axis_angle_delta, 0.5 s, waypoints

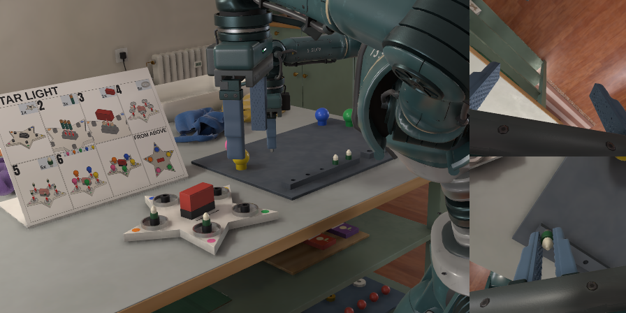R 380 -318 114, 0 0 -100, 25 -97 0, 15. L 268 318 329, 0 0 -100, 0 100 0, 110. Base. Camera 71 1070 562, 26 -91 -32, -96 -26 -5

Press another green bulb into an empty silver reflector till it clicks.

right position: 15.9 12.8 -0.1; rotation: -0.53 -0.84 0.04 0.5; gripper: 0.0
left position: 0.0 0.0 0.0
base: 0.0 0.0 0.0
